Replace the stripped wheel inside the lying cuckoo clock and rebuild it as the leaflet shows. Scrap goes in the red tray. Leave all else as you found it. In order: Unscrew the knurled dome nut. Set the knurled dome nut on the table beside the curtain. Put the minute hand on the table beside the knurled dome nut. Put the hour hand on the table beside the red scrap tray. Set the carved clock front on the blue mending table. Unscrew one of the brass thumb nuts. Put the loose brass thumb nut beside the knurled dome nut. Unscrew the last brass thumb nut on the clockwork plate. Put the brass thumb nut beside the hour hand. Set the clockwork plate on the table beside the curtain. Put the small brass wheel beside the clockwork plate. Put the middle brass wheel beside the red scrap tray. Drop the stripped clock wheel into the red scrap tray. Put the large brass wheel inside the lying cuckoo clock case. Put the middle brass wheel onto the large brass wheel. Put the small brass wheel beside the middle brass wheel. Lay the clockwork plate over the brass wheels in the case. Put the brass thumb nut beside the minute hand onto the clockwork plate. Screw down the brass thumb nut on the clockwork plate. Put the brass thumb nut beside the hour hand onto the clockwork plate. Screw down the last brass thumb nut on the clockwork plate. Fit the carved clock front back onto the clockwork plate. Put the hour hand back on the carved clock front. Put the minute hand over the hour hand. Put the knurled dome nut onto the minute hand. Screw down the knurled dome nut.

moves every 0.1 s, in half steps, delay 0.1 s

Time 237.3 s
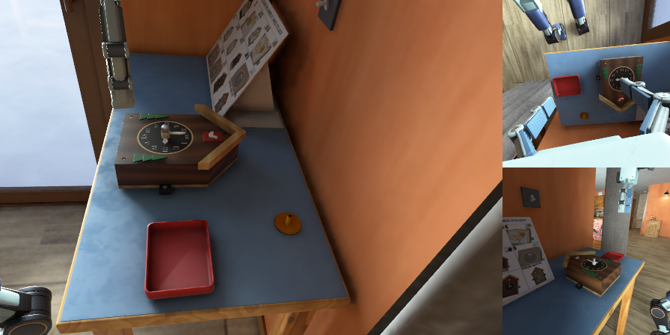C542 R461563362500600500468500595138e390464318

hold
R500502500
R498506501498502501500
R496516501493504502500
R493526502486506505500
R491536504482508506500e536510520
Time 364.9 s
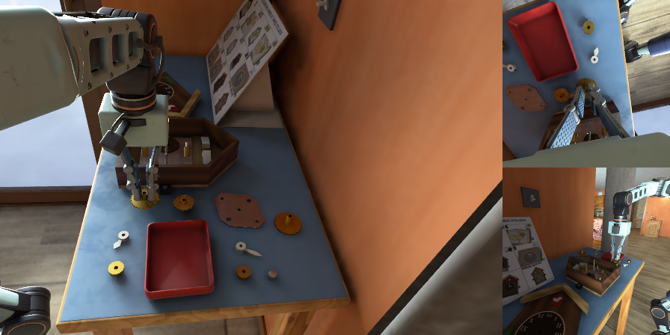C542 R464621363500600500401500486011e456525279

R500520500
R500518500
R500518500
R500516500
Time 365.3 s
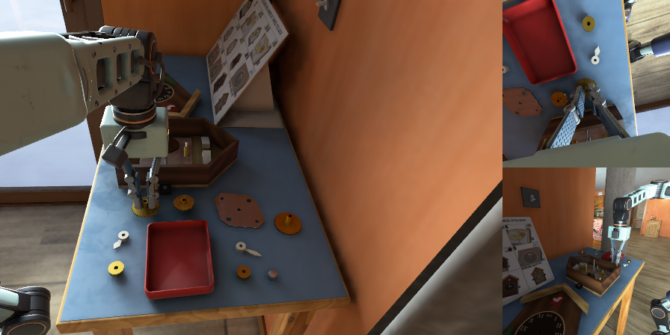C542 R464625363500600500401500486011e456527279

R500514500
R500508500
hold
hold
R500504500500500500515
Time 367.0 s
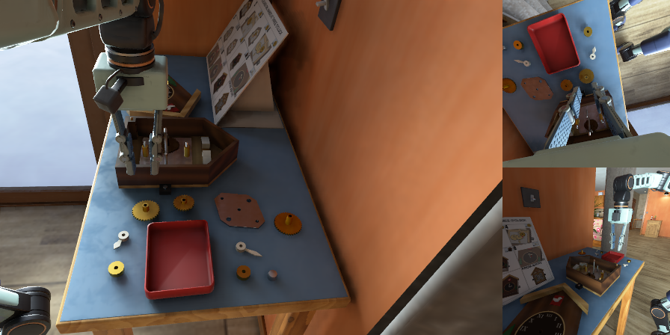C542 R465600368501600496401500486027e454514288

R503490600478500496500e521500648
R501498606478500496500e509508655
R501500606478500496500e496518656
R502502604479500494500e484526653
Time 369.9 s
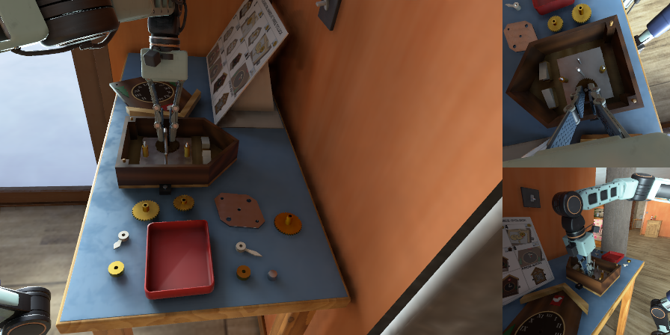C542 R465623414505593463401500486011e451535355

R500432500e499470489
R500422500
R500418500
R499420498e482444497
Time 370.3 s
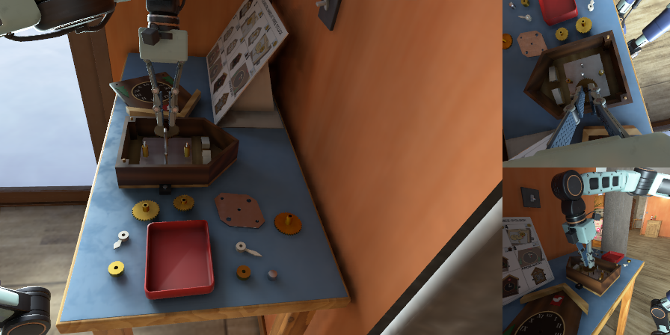C542 R466608414506593463401500486011e450527353

R503436482e490448485
R510456461
R518476430
R524488409
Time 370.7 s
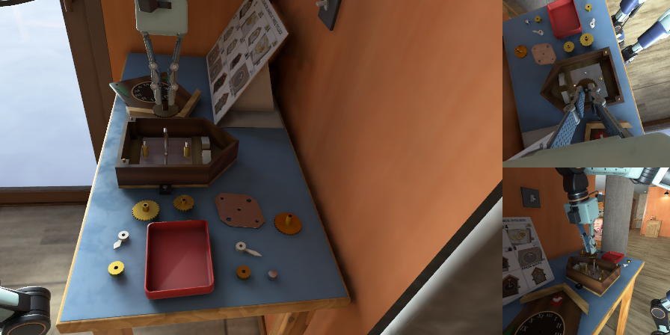C542 R467596408506593463401501485011e450517345

R525496399e525472407
R525498399e520478408
R526500401e511476412
R527500399e505476412
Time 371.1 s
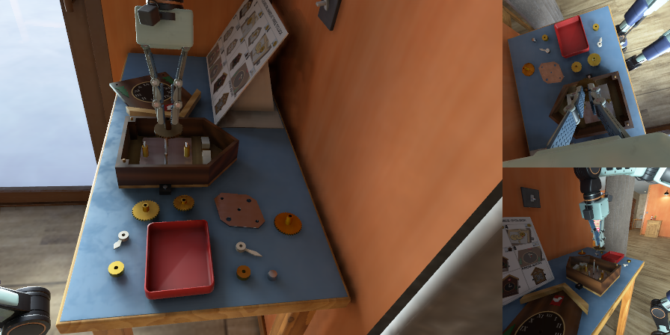C542 R472595386506593463401501485011e454510324

R525500399e500478413
R525498399e493478416
R527498399e489482416
R526500401e486484420
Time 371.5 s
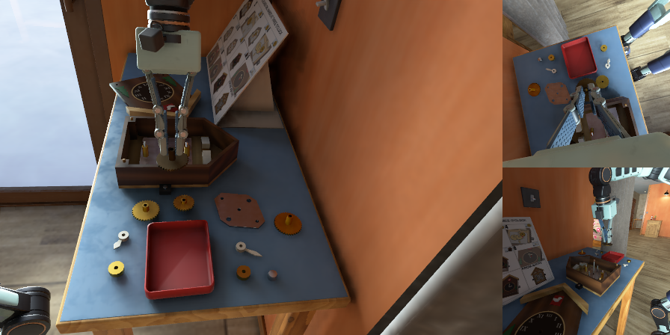C542 R478595364506593463401500485011e452506305

R526504401e485488424
R523514405e485494430
R519538427
R513562452
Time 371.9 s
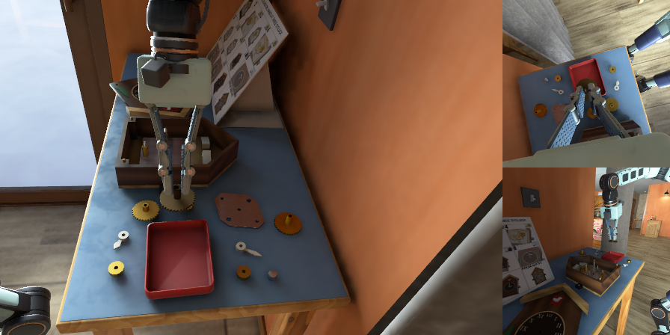C542 R483598343506593463401500485011e450505290

R506576477e519536491
R502578494e524542502
R499562502e519534507
R499540502
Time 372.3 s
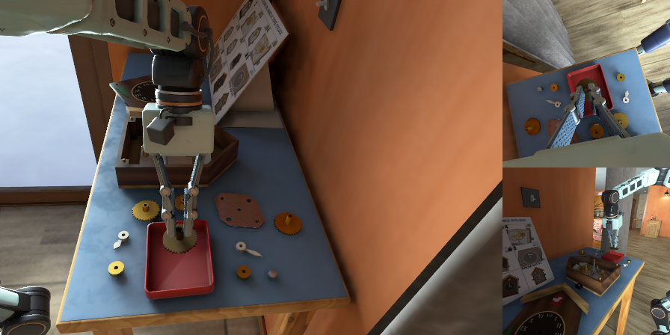C542 R484614338505593463401500486011e454513290

R500518500
hold
hold
hold
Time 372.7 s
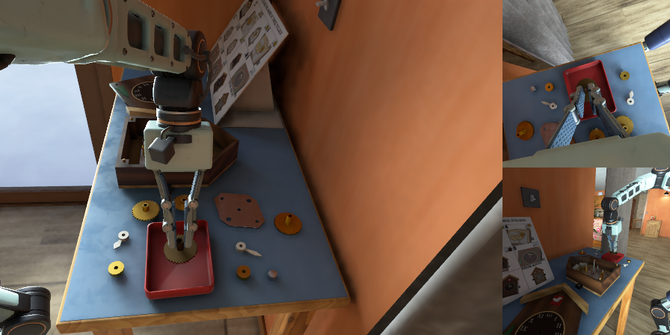C542 R485618338506593463401500485011e454514290

R500500500
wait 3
R500514500
R500528500
R500530500
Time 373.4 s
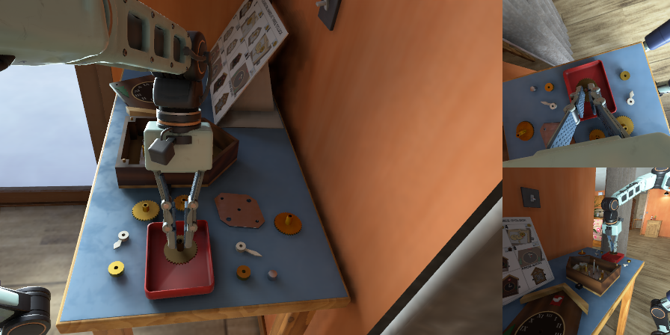C542 R485620338506593463401500486011e455515290

R499526502
R499522502
R500516500
R500508500
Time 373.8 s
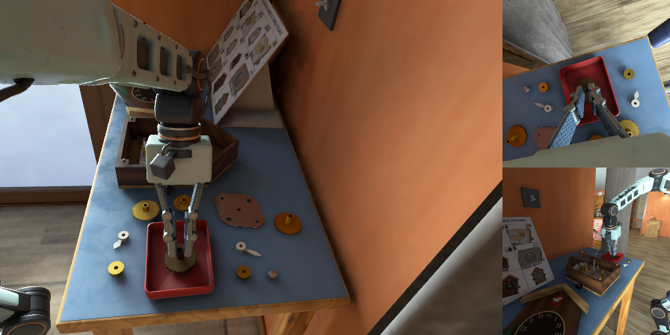C542 R485626339506593463401500486011e457518291

hold
hold
R498500499500500500514
hold
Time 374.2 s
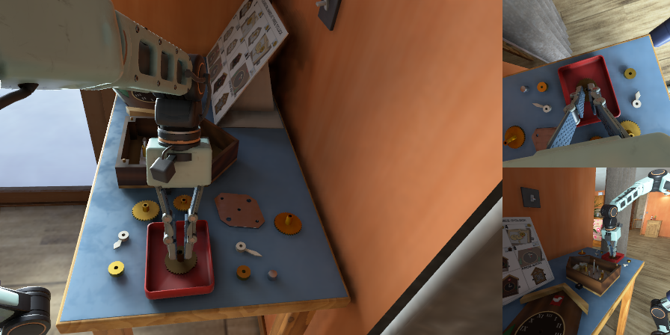C542 R484626339506593463401500485013e457518291

hold
hold
R500498500
R500482500e498496493
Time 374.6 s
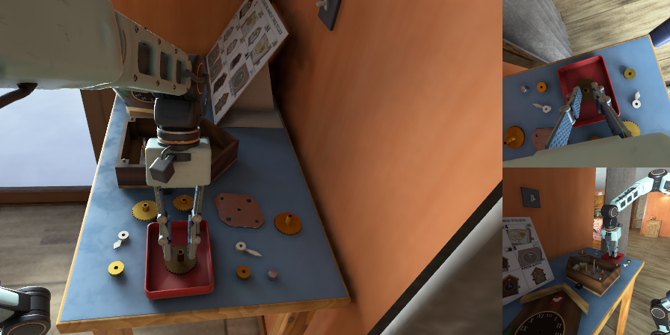C542 R484626339506593463401500485026e457518291

R500462500500498500500e490484489
R500438500500484500500e479462486
R500416500500468500500e468446479
R506408502499452502500e463442474
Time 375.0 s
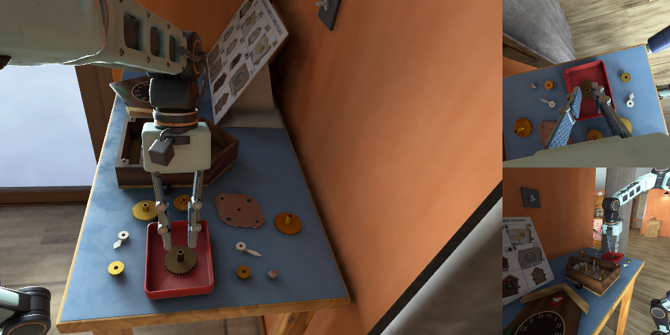C542 R484613339511593464404501473026e452510288

R517414507499442502500e465452474
R542438521499436502500e478474482
R564462533500434500500e496498493
R582484542500438500500e510518501
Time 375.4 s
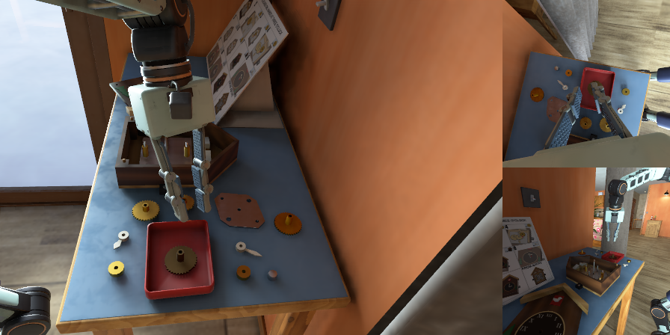C542 R493599343525593473426500433026e447504284

R588496544500440500500e519528505
R590502544500440500500e521534506
R592502545501442498500e522536504
R594502545501442498500e521538506
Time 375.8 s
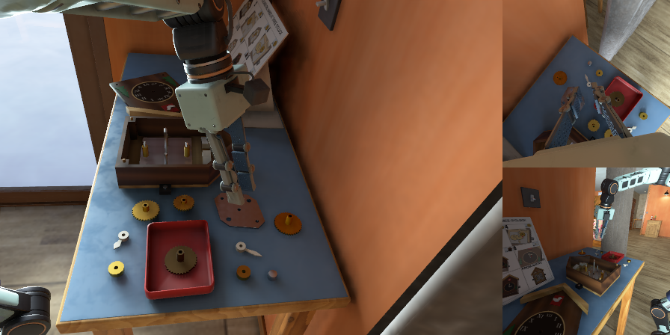C542 R512598352534593485462499407026e452511285

R591502547502440499500e521540508
R584512541502444499500e523546508
R575528536503452497500e524552511
R553556526501468496500e522554510
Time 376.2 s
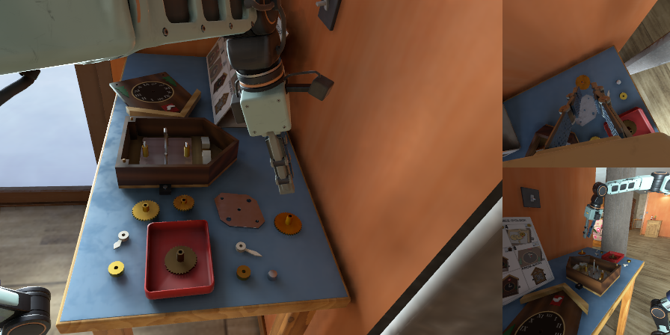C542 R530601361536593501503500400026e457521288

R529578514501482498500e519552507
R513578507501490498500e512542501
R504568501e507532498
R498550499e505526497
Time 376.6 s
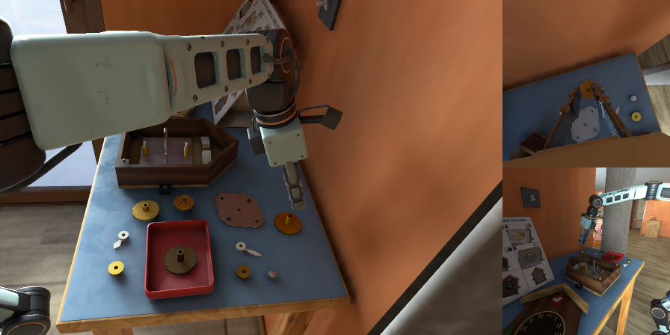C542 R535617363537593504512499401026e460531289

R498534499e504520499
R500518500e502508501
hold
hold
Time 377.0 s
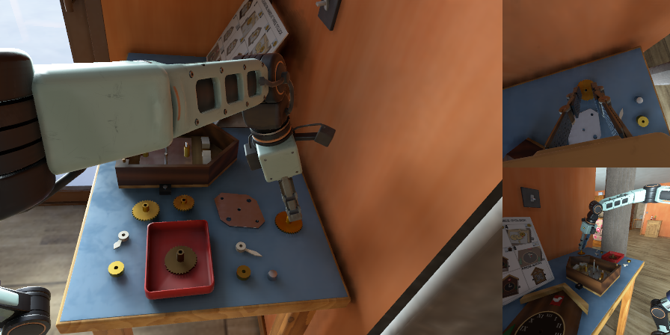C542 R534621363537593504512500401026e461533289

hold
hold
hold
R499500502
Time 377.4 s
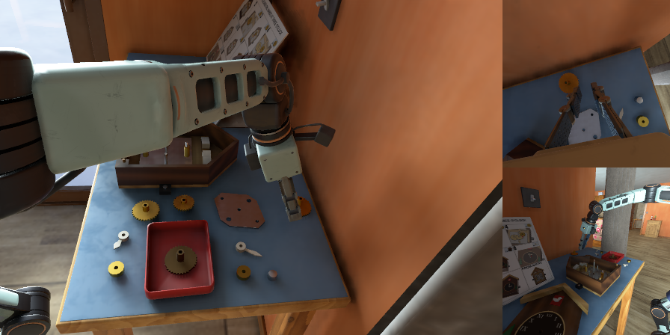C542 R534621363537593504512500401026e461533289

R505500512
R510500523500498500500
R516500535500496500500
R520500542500494500500
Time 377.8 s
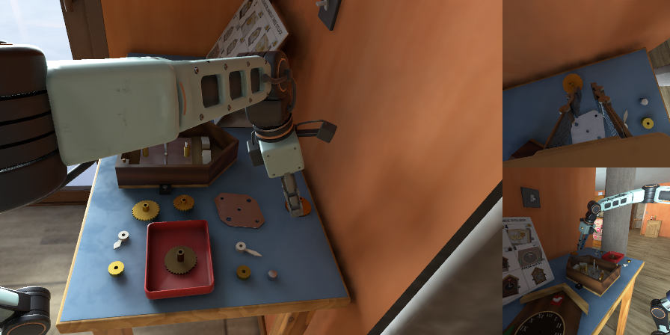C542 R537621368537593505513500401026e462534294

R517500538500494500500
R512500526
hold
R501500502
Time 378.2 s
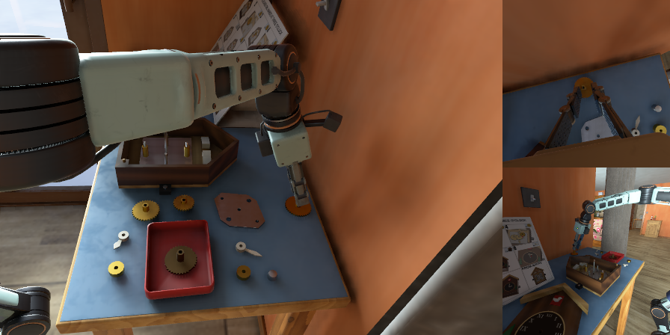C542 R539621373537593505516499401026e463536300

hold
hold
hold
R506512508
R513524514
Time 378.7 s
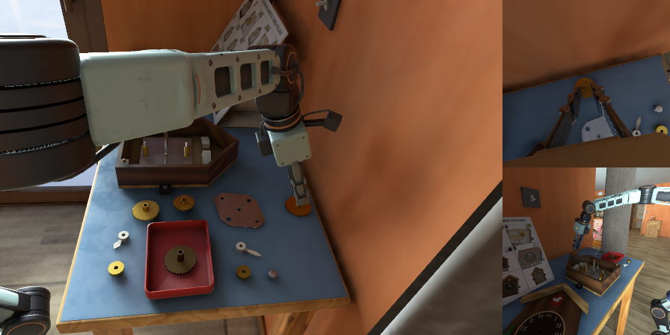C542 R540622374537593506516500401026e463537301

R509530513e505528514
R503524503e502522501
R498514499e501508498
R500504500
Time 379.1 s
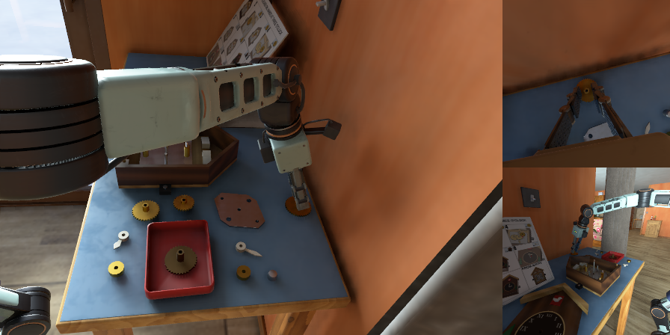C542 R541627375537593505516500401026e464541303

hold
R500500500500498500474
hold
hold
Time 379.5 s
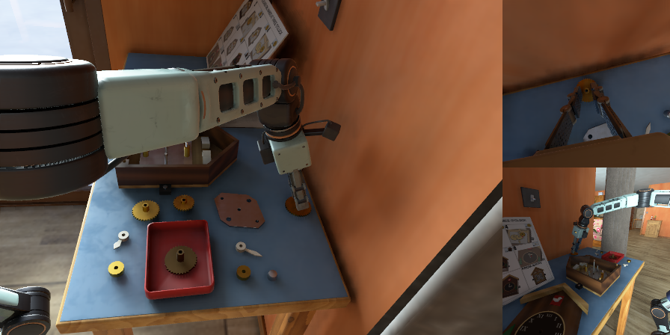C542 R541627375537593506516500401012e464541302

hold
hold
hold
hold
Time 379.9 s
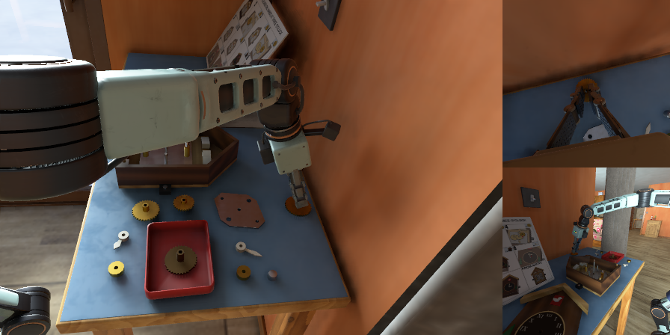C542 R541627375537593506516500401011e464541302

hold
R500480500
R500456500500504500500
R500428500500514500500
R498410501500526500500e493456517
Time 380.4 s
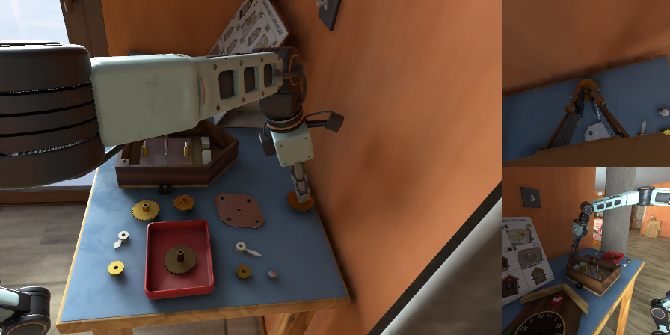C542 R541619375537593504512500401011e463535303

R494398507500536500500e490452528
R487402509500542500500e489450541
R466422520500546500500e488454546
R440448532498548499500e487462550
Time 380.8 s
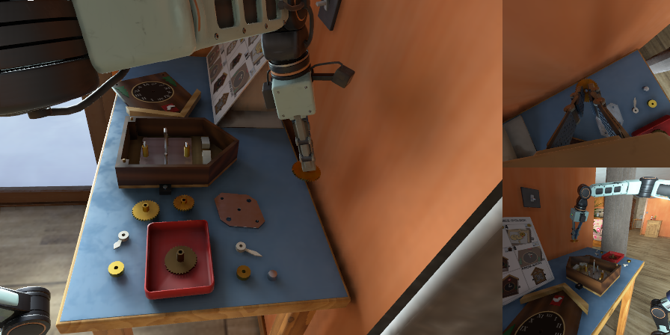C542 R537598378537593494482501402011e461525310

R419474541498548499500e489474551
R409490546498546499500
R405500547499542502500
R405502547499542502500
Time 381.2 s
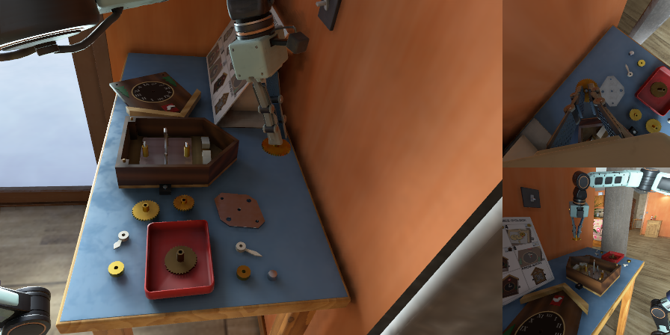C542 R518595387533593481450500414011e459520321

R405500547500544500500
R404500549500542500500e487500559
R404500549499542502500e487508559
R405502547499544502500e484508560
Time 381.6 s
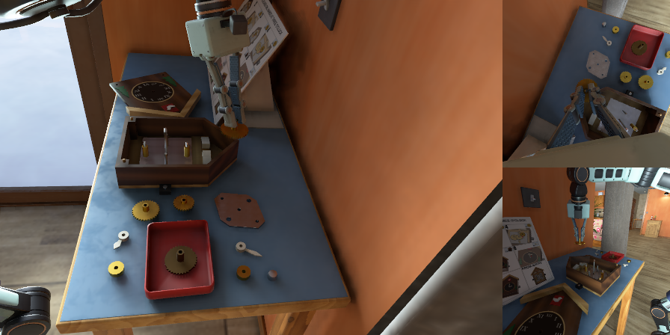C542 R497595398525593472425500434011e455519333

R407502548500544500500e480506559
R407500546500542500500e479506556
R405502547499542502500e472500559
R412506545499542502500e469496556
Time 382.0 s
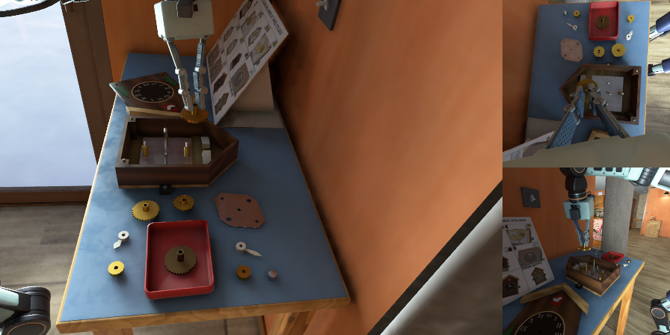C542 R477595408514593465407500462011e451520347

R431518535500540500500
R453532523502534501500
R479548511502520501500
R493556504
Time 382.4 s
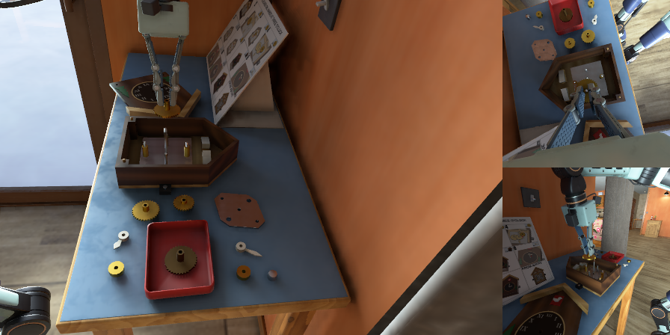C542 R466602414506593463401500485011e448523354

R500550500
R500538500500500500500
R500530500
R500524500
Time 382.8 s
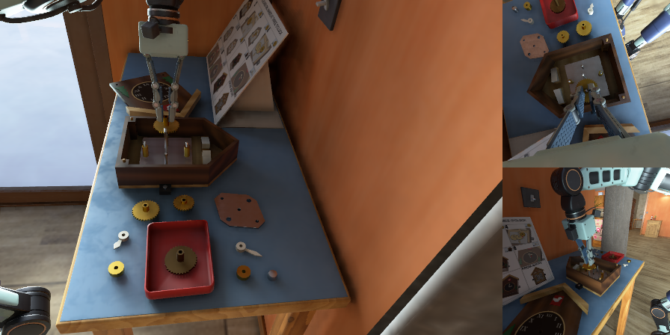C542 R466612414505593463401500486011e449527355

hold
R500502500
hold
hold
hold
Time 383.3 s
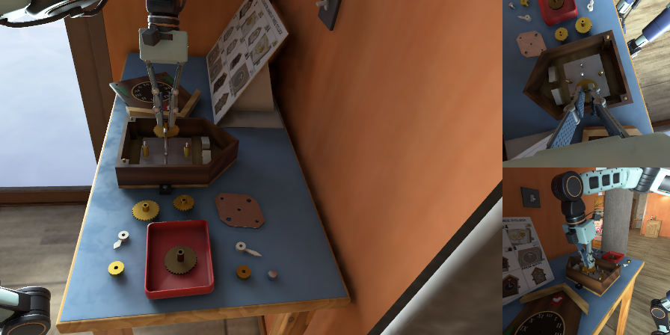C542 R466613414505593463401500486011e449528355

R500506500e504510499
R500514500
R500516500
R500512500
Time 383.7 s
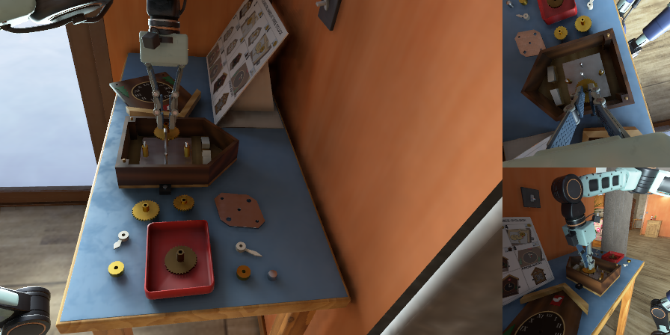C542 R466616414505593463401500486011e449530355

R500508500
hold
hold
R499498502
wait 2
R499512502
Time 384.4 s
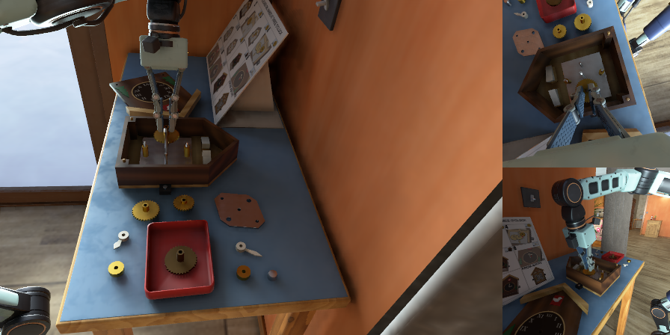C542 R465617414505593463401500486011e449530355

R500524500
R500528500
R500526500
R500520500
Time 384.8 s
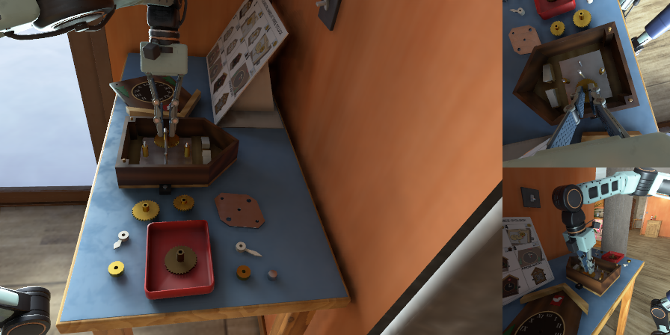C542 R465622414505593463401500486011e450532356

R500516500
hold
hold
R499504502500500500514
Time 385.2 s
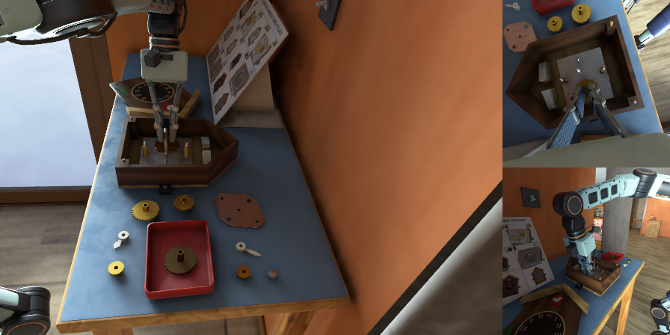C542 R465624414505593463401500486011e450533356

hold
hold
hold
R501496498
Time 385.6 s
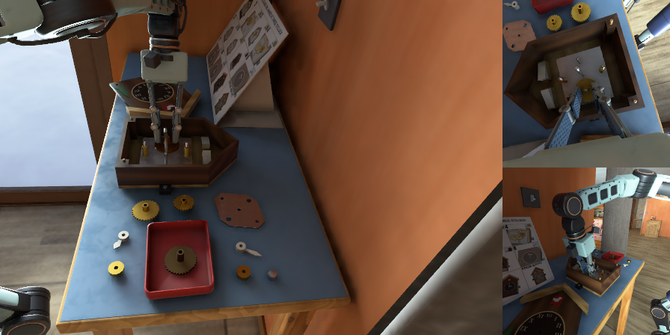C542 R465625414505593463401500486026e450534356

R501480498
R500460500e500484492
R500440500
R500430500
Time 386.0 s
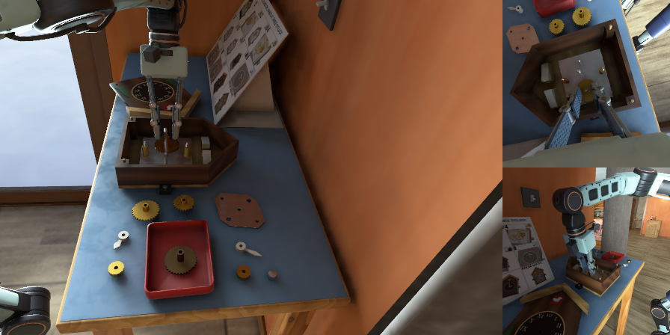C542 R465619414505593463401500486026e450530355

R500426500
R501430496
R499442479504500501500e507464467
R500458461508500502500e518462439
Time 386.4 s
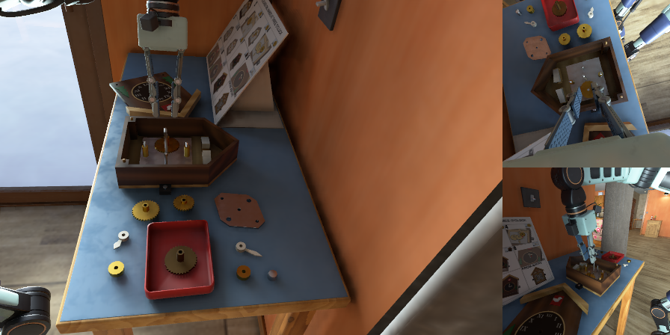C542 R465603413506593464401500486026e449521351

R502476430514500504500e529456398
R497490408520500503500e531452366
R497496394522500504500e521456348
R498500392521500506500e509464347
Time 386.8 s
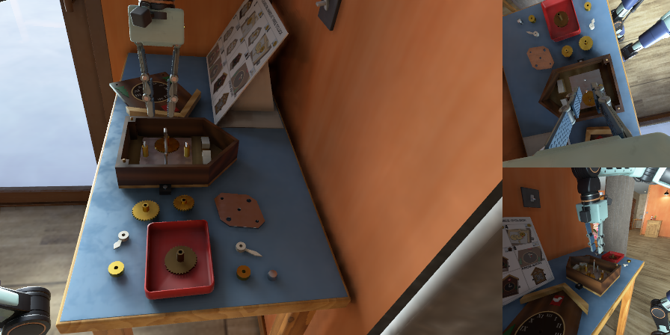C542 R465598400505596473401501485026e453513332

R497502394521502506500e497474348
R498504396521502506500e486484349
R497514402519500505500e481498362
R498530415517500505500e480512381
